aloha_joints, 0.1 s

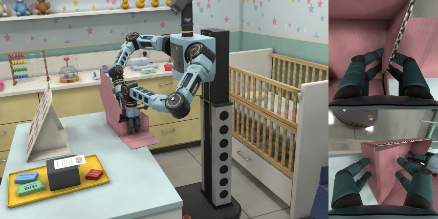R joints 100 57 -125 115 -64 41 120, 394 -119 895, -6 56 -83, -10 82 56, 58, tips 19 -37 130, 19 37 131, -19 37 131, -19 -38 131. L joints 41 30 -62 108 -130 100 160, 399 91 836, 0 0 -100, -12 99 0, 0, tips 17 7 129, 19 -4 130, -19 -4 130, -19 8 130. Torso joints 714. Base. Camera 701 1657 1481, -27 -91 -32, -95 31 -5
[0.720, 0.530, -1.089, 1.879, -2.265, 1.740, 2.794, 0.00, 0.017, 0.007, 0.129, 0.019, -0.004, 0.130, -0.019, -0.004, 0.130, -0.019, 0.008, 0.130, 1.750, 0.997, -2.186, 2.003, -1.112, 0.708, 2.090, 0.52, 0.019, -0.037, 0.130, 0.019, 0.037, 0.131, -0.019, 0.037, 0.131, -0.019, -0.038, 0.131, 0.714, 0.000, 0.000, 0.000]

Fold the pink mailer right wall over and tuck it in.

[0.708, 0.532, -1.100, 1.862, -2.277, 1.715, 2.784, 0.00, 0.019, -0.019, 0.113, 0.019, 0.033, 0.097, -0.019, 0.032, 0.099, -0.019, -0.030, 0.099, 1.771, 0.960, -2.201, 1.999, -1.142, 0.723, 2.141, 0.48, 0.019, -0.036, 0.131, 0.019, 0.032, 0.131, -0.019, 0.032, 0.131, -0.019, -0.036, 0.132, 0.713, 0.000, 0.000, 0.000]
